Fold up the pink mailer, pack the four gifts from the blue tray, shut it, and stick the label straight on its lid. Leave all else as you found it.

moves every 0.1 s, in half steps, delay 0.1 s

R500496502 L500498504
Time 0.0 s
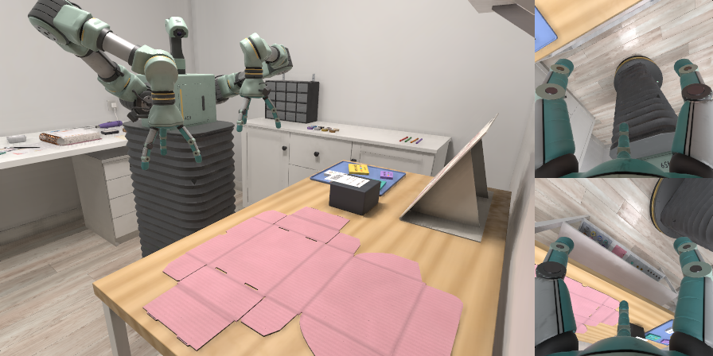C518 R429557468500600500553500585142t500418647i571541647m429541647e365469473 L487542520500600500447500415142t500582647i571459647m429459647e509490587

hold
hold
R498498504
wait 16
R502498502500502498500
R502498500498504496500
R504498500499506494500
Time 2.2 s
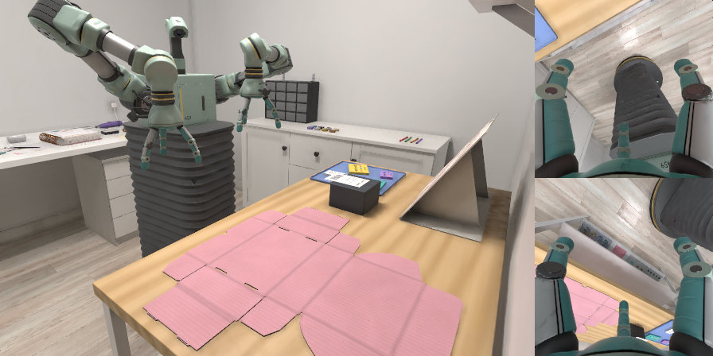C518 R429558468500600500553500585142t500418647i571541647m429541647e365469473 L487542520500600500447500415142t500582647i571459647m429459647e509490587

R506498499499508490500
R510498499499512488500e492504499
R513500495500514484500e488504501
R515498495498516482500e486504501
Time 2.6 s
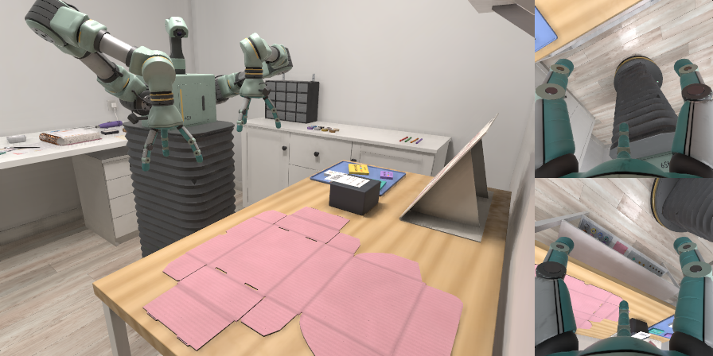C518 R431558467507600500558496582142t500418647i571541647m429541647e362470473 L487542520500600500447500415142t500582647i571459647m429459647e509490587

R517498494498518478500e480510498
R521496492499520474500e476514498
R523496490501522470500e472516497
R527492489502522466500e470518497
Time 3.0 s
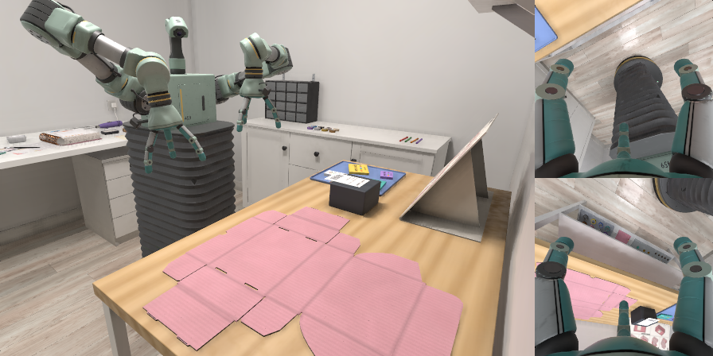C518 R434558465520598498566488575142t500418647i571541647m429541647e358471473 L487542520500600500447500415142t500582647i571459647m429459647e509490587

R530486485502522464500e466520498
R532480481500522460500e464524498
R535474477501522456500e460530498
R539466474499522450500e456532497
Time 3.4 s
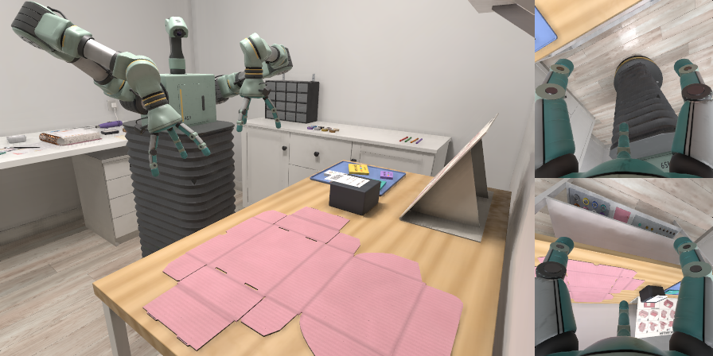C518 R440556462538592496570474566142t500418647i571541647m429541647e353474473 L487542520500600500447500415142t500582647i571459647m429459647e509490587

R539456470500518446500e456538497
R540446468496514443500
R536438466494510443500e456546497
R532432467490506445500e458550496
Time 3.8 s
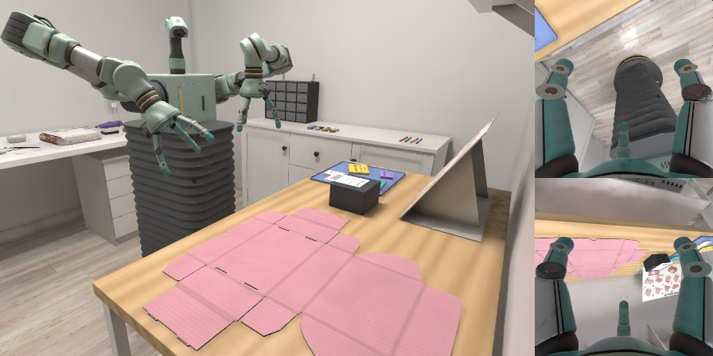C518 R448549457565576490566452558142t500418647i571541647m429541647e344480473 L487542520500600500447500415142t500582647i571459647m429459647e509490587

R527428471488502444500e460552496
R525424476486496446500e464554494
R520422482483492448500e469558493
R517422490483488450500e471560491
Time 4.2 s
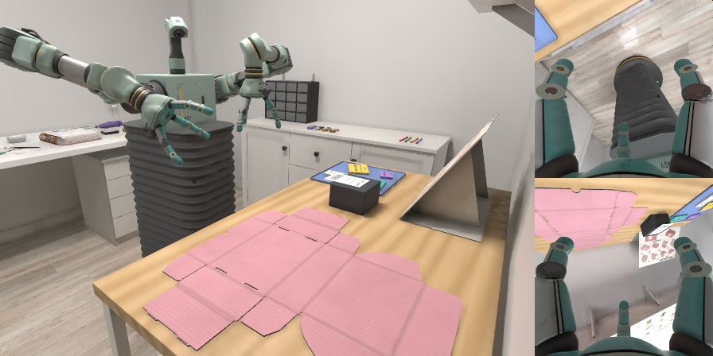C518 R455535450588545485544434561142t500418647i571541647m429541647e335490473 L487542520500600500447500415142t500582647i571459647m429459647e509490587

R512424501481484450500
R511428513481480452500e481564488
R507434525479474454500e487564487
R506440537478470458500e498564484
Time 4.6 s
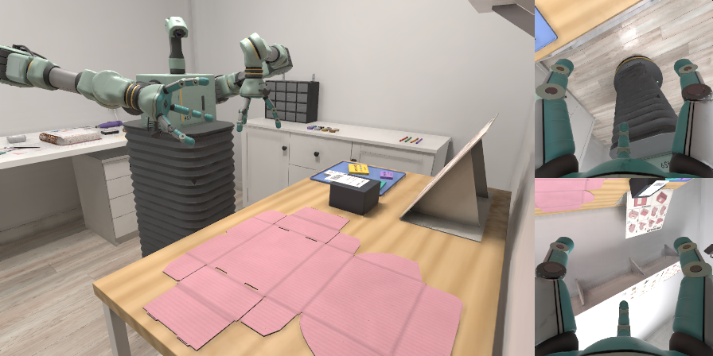C518 R457521450598515491517432572142t500418647i571541647m429541647e331501471 L487542520500600500447500415142t500582647i571459647m429459647e509490587

R505450551478466461500e502566482
R504458561477462465500e506566481
R501470570477460471500e516558480
R500480580474456475500e520556478
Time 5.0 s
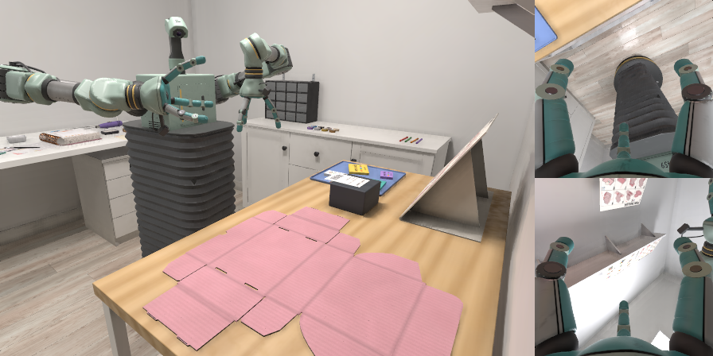C518 R458512458599494509489440580142t500418647i571541647m429541647e331509469 L487542520500600500447500415142t500582647i571459647m429459647e509490587

R497494586474454481500e527552477
R497506590473450485500e531550475
R497518590471450491500e539546474
R495530590468450497500e543542474
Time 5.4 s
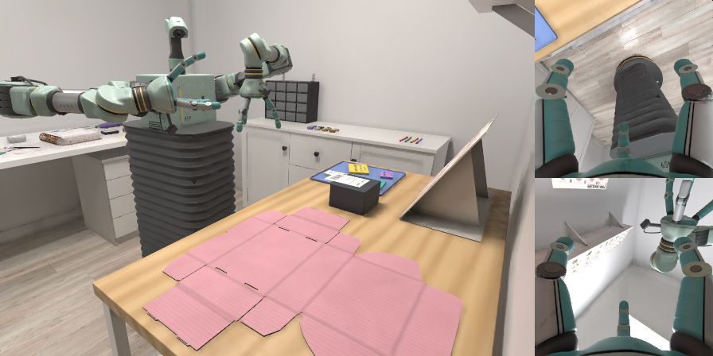C518 R457511475590485541456458580142t500418647i571541647m429541647e336520465 L487542520500600500447500415142t500582647i571459647m429459647e509490587

R493542586466450502500e547540473
R491552582465452508500e549536473
R493562572463454512500e553524475 Le496500496
R492568561462456518500e557516474
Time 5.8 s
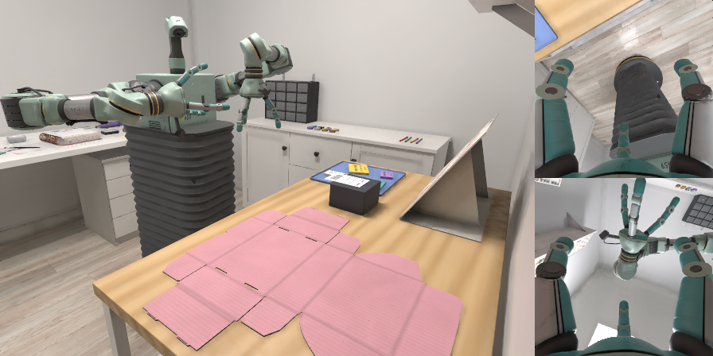C518 R456518488576495565436471571142t500418647i571541647m429541647e342525462 L487542520500600500447500415142t500582647i571459647m429459647e509490587

R490572553458458522500e559506474
R489576543455460527500
R491576527455466527500
R493574513455472529500e558494480
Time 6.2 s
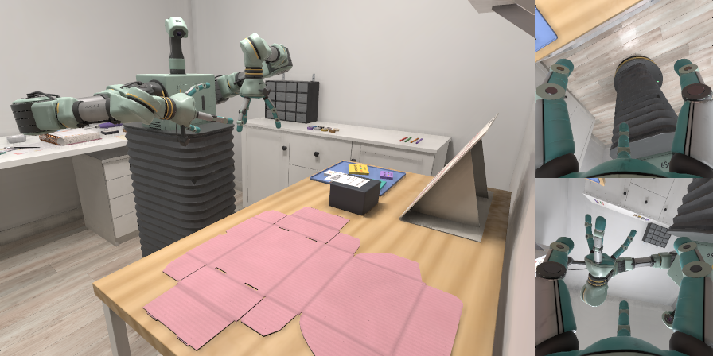C518 R453533499553524581421479558142t500418647i571541647m429541647e354527457 L487542520500600500447500415142t500582647i571459647m429459647e509490587

R494570499452476531500e556488482
R493564487452482533500e556482484
R494558479450486533500e556480486
R495550469452492531500e549474489 Le496500496
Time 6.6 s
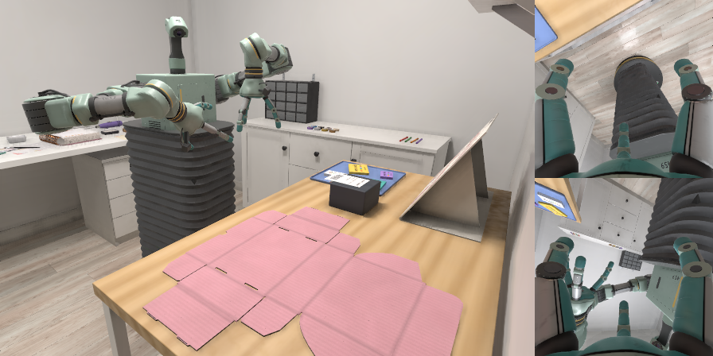C518 R452547498534555576417479552142t500418647i571541647m429541647e363524454 L487542520500600500447500415142t500582647i571459647m429459647e509490587

R496542461452496531500e549472491
R497534455453500529500e543470494
R499524452455504527500e547470495
R499516450455506525500e543470496
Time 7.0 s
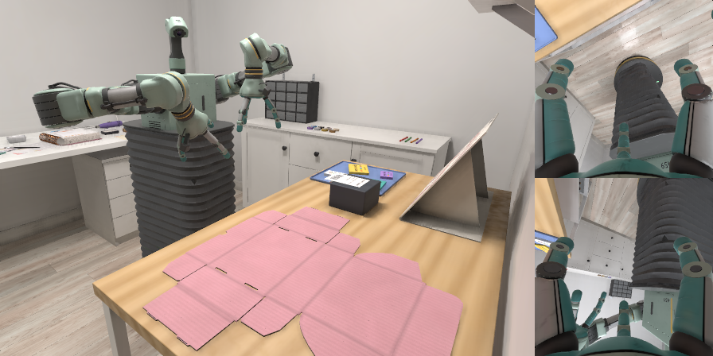C518 R451555491522577560419479555142t500418647i571541647m429541647e369520453 L487542520500600500447500415142t500582647i571459647m429459647e509489587

R499506450457508524500e538466498
R497502449459510522500
R499496452462512518500
R499492454464512516500
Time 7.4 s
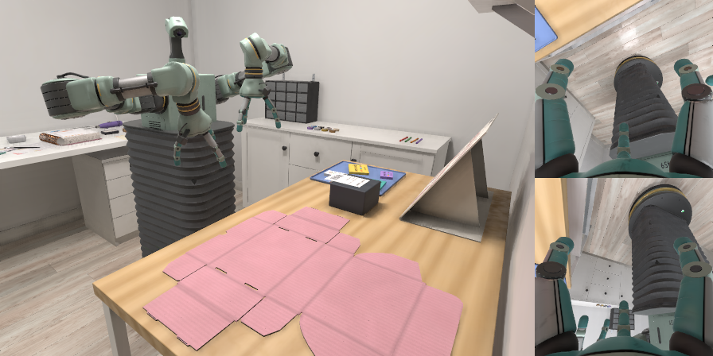C518 R451558480510593535426484565142t500418647i571541647m429541647e376513453 L487542520500600500447500415142t500582647i571459647m429459647e509490587

R500488458468512515500
R500486462470512513500
R500484466475512509500
R499484470477510508500
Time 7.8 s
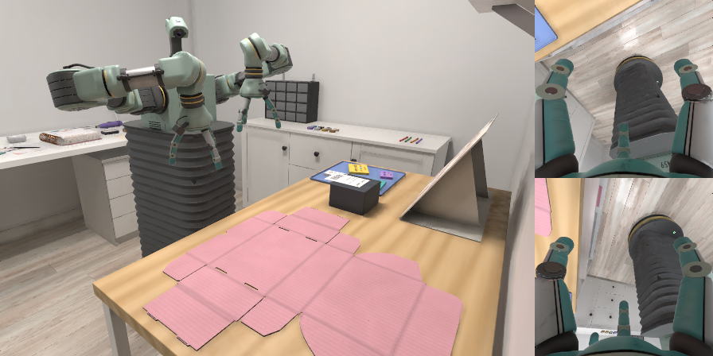C518 R451557472505598518432490572142t500418647i571541647m429541647e379510454 L487542520500600500447500415142t500582647i571459647m429459647e509490587

R499484474479510506500
R498486480483508506500
R499486486487506505500
R499490492492504503500
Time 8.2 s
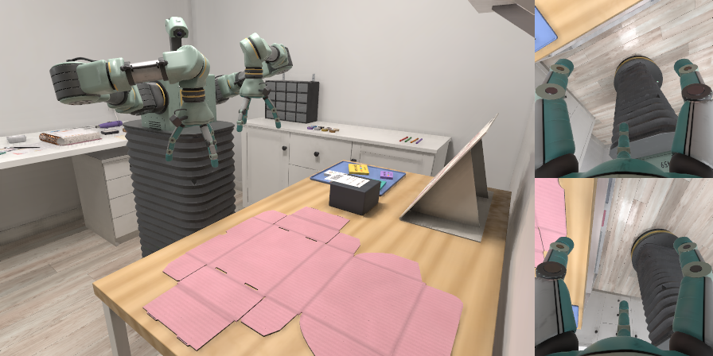C518 R450554465501600504437498578142t500418647i571541647m429541647e381505454 L487542520500600500447500415142t500582647i571459647m429459647e509490587

R500492496494502501500
hold
hold
hold
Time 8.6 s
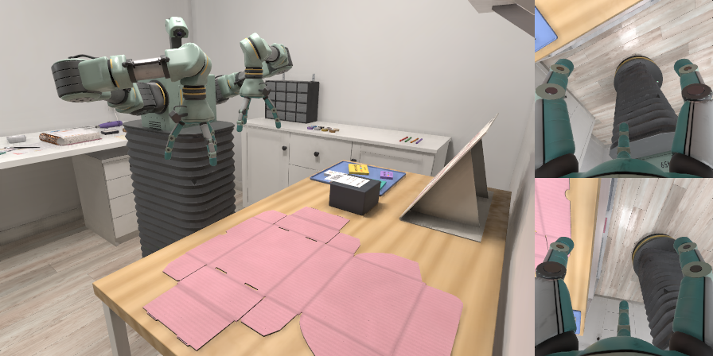C518 R450554464500600500438500579142t500418647i571541647m429541647e382505454 L487542520500600500447500415142t500582647i571459647m429459647e509490587

hold
hold
R497494506
hold
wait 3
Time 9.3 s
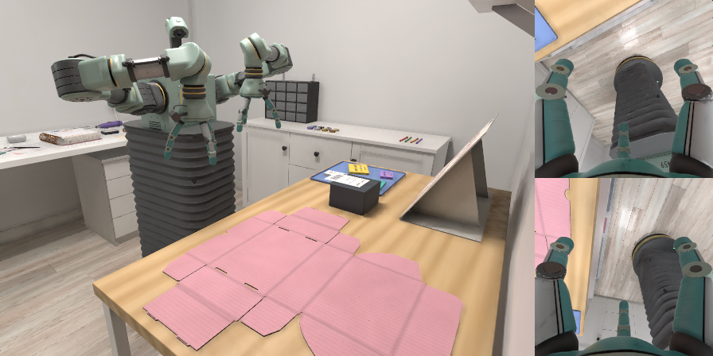C518 R450553465500600500438500578142t500418647i571541647m429541647e381505454 L487542520500600500447500415142t500582647i571459647m429459647e509490587

B501499500
B504494499
B509486498
B515478496
B520470495
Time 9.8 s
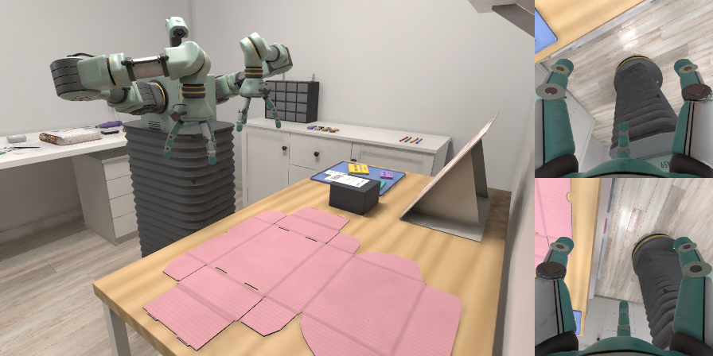C518 R450553461500600500438500579142t500418647i571541647m429541647e381505449 L487542517500600500447500415142t500582647i571459647m429459647e509490580

B524463493
B528456493
B532451492
B535447491
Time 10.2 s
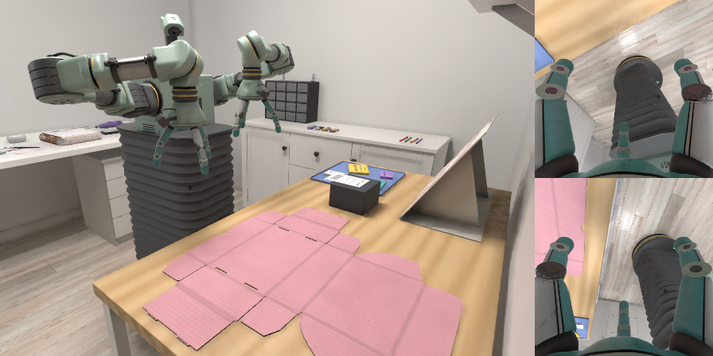C518 R448553443500600500440500580142t500418647i571541647m429541647e379505435 L486542499500600500445500416142t500582647i571459647m429459647e509490564

B537443490
B539440490
B540439490
B540439489
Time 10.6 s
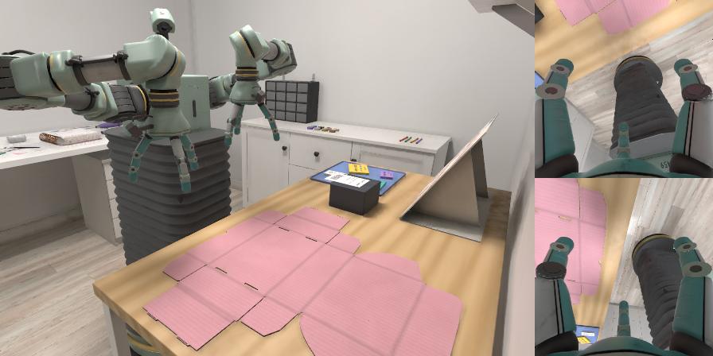C518 R444553414500600500442500581142t500418647i571541647m429541647e375505408 L484542469500600500443500418142t500582647i571459647m429459647e508490534

B539439490
B538441490
B536444491
B534449491
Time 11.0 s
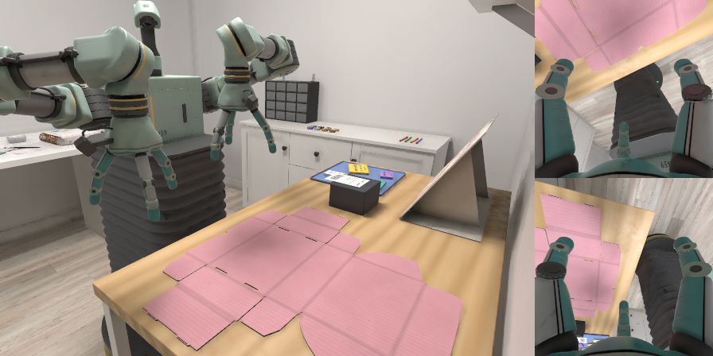C518 R438553380500600500445500583142t500418647i571541647m429541647e368505372 L479542432500600500440500420142t500582647i571459647m429459647e507490494

B531454492
B527459493
B523465494
L497496506 B518473495
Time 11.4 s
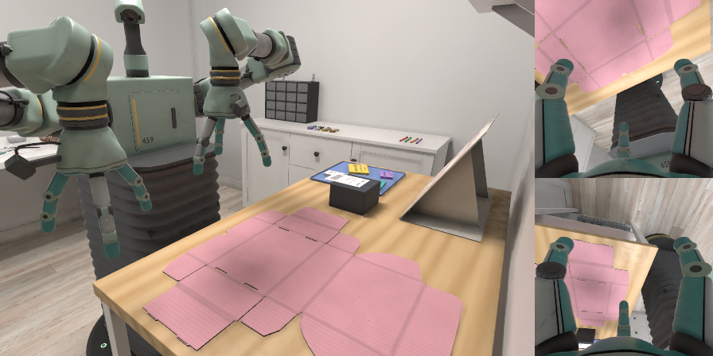C518 R435553357500600500446499584142t500418647i571541647m429541647e365504352 L477542408500600500439500421142t500582647i571459647m429459647e505490471

B513481497
B507489498
hold
hold
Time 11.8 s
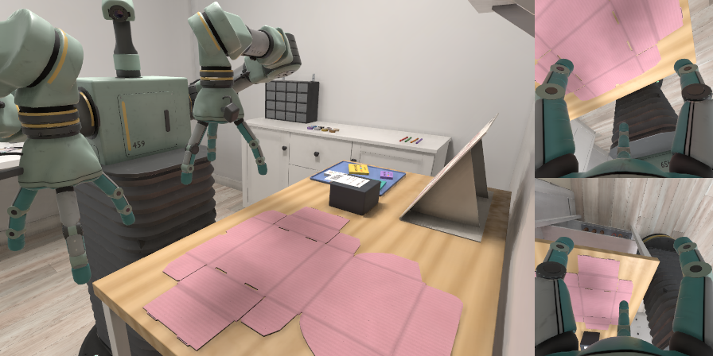C518 R432553348500600501447499585142t500418647i571541647m429541647e363504346 L475542399500600500438500422142t500582647i571459647m429459647e505489464

hold
hold
hold
hold
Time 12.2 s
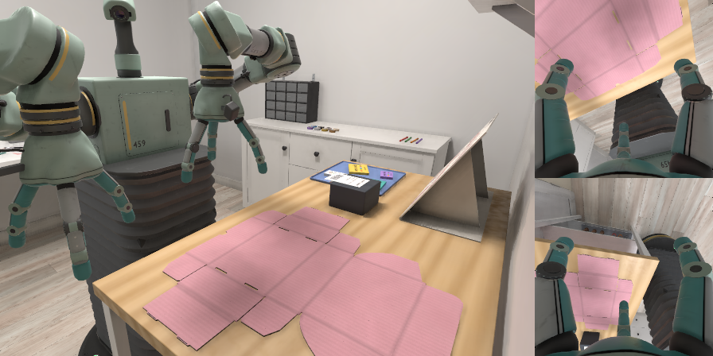C518 R433553349500600500447500585142t500418647i571541647m429541647e363505346 L475542400500600500438500422142t500582647i571459647m429459647e504490464

hold
hold
R530506517500496500500t500502500i498499500m502499500 L500510516496474502500t500497500i498501500m502501500
R561518529500492500500t500511500i491495500m509495500 L501526526492448503500t500489500i490506500m510506500
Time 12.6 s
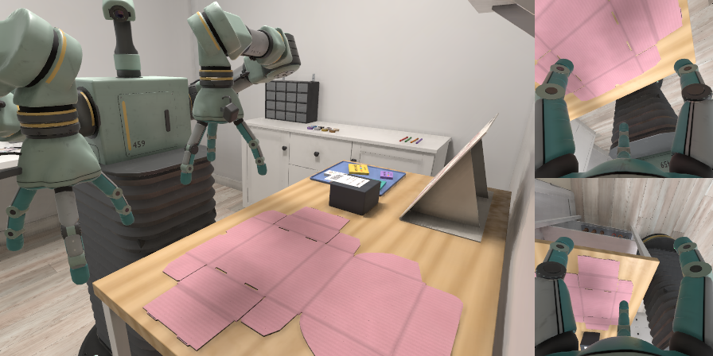C518 R432553348500600500447500585142t500418647i571541647m429541647e363505346 L475542400500600500438500422142t500582647i571459647m429459647e504490464

R585528537500490500500t500512500i490494500m510494500 L504538535487428505500t500488500i490506500m510506500
R590528540498490500500t500510500i491495500m509495500 L508538537487424507500t500490500i490506500m510506500
R588528539498490500500t500507499i491495499m509495499 L504536537487424507500t500493500i491505500m509505500
R586526539500490498500t500506500i491495500m509495500 L500536536487424505500t500494500i490505500m510505500
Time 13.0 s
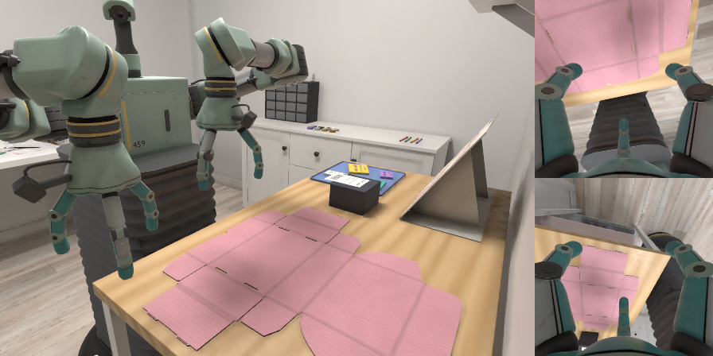C518 R445558353499600500443499582124t500430647i561535647m439535647e376505345 L476548404499600494470494405124t500570647i560465647m440465647e511496469

R586526539500490498500t500505500i490494500m509494500 L500538536487424505500t500495500i490505500m510505500
R586526539500490498500t500506500i490494500m510494500 L500538536489424505500t500494500i491506500m509506500e532558525
R586528539498490500500t500507500i490494500m510494500 L502538536489424507500t500493500i490506500m510506500
R586528539500490500500t500508500i490494500m510494500 L504538537489422507500t500492500i490506500m510506500
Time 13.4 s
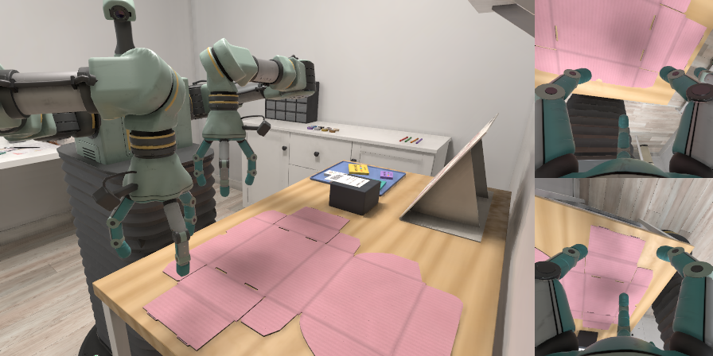C518 R462564361500600500437500578099t500438647i548528647m452528647e396508347 L476556411501599485522485404099t500561647i548472647m452472647e519508475

R586526539500490500500t500508500i490494497m510494497 L502538536487422507500t500492499i490506497m510506497
R586526541500490498500t500508500i490494493m510494493 L502538536487424505500t500492500i490506493m510506493
R586526541498490498500t500508500i490494490m510494490 L500538536487424505500t500492500i490506489m510506489
R586528539498490498500t500508500i489494489m511494489 L500538536487424505500t500490499i493504491m507504491
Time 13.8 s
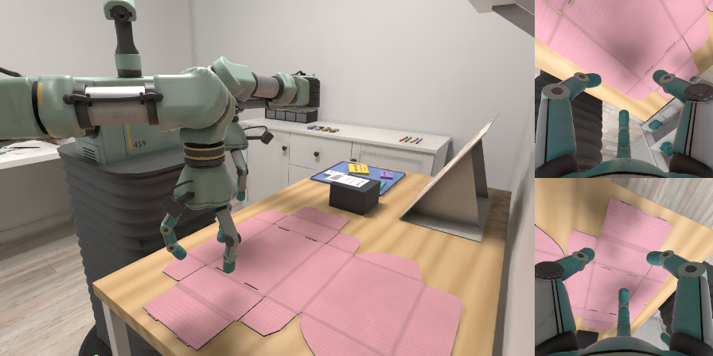C518 R476568367499600500433499574076t500447647i537521644m463521644e408510351 L477562416505598479560481422075t500552646i536479644m464479644e521514478

R586528539498490500500t500512494i490494492m510494492 L500538534487424507500t500488493i496502494m504502494
R586528539500490500500t500512491i491495496m509495496 L500536534489424505500t500488490i497501496m503501496
R586528539500490498500t500512488i498499498m502499498 L500538534489424505500t500489488
R586526539500490498500t500512491i497498500m504498500 L500538534489424505500t500489495i492505496m508505496
